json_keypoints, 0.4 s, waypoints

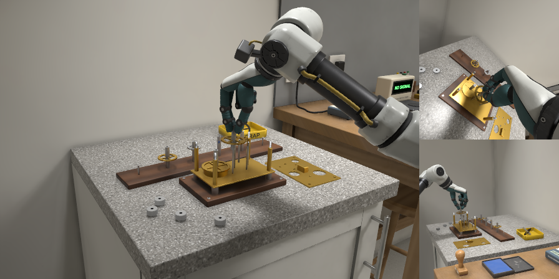R 499 -352 1009, 9 -3 -100, 93 -35 9, 0, tips 15 38 124, 24 53 125, 6 54 125, -10 42 59, -22 40 54. Base. Camera 200 306 1227, 45 -83 -32, -88 -48 0
{"arm": {"points": [488.8, -348.3, 1128.6, 489.9, -348.6, 1008.2, 508.6, -355.7, 1010.0], "thumb": [15.1, 38.4, 124.3], "index": [23.9, 52.8, 125.5], "middle": [6.5, 54.3, 125.1], "ring": [-9.8, 42.0, 59.3], "little": [-21.8, 40.3, 53.7]}, "base": [0.0, 0.0, 0.000]}

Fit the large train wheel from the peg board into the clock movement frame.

{"arm": {"points": [489.3, -347.4, 1124.1, 490.6, -347.9, 1003.7, 509.2, -354.9, 1005.5], "thumb": [15.0, 43.7, 122.6], "index": [23.2, 50.0, 124.6], "middle": [6.3, 50.4, 123.5], "ring": [-9.9, 42.1, 59.4], "little": [-21.3, 41.0, 53.4]}, "base": [-0.2, 0.1, 0.000]}
